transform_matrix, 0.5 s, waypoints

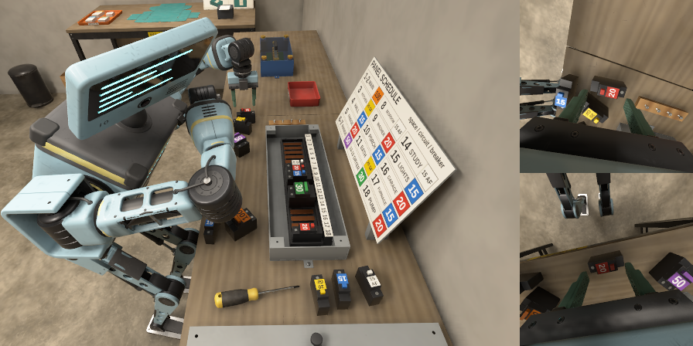R 304 95 955, 0 1 -100, -15 99 1, 65. L 344 441 957, -1 0 -100, 97 23 -1, 65. Base. Camera 564 -608 1565, -11 72 -68, 99 13 -2
right matrix: -0.988 -0.155 -0.002 0.304 -0.155 0.988 0.014 0.095 0.000 0.014 -1.000 0.955; gripper: 0.065
left matrix: -0.233 0.972 -0.008 0.344 0.972 0.233 -0.004 0.441 -0.002 -0.009 -1.000 0.957; gripper: 0.065
base: 0.000 0.000 0.000

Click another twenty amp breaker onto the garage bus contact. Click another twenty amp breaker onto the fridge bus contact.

right matrix: -0.988 -0.155 -0.002 0.306 -0.155 0.988 0.014 0.095 0.000 0.014 -1.000 0.943; gripper: 0.054
left matrix: -0.243 0.970 -0.015 0.345 0.970 0.243 -0.005 0.444 -0.001 -0.015 -1.000 0.945; gripper: 0.054
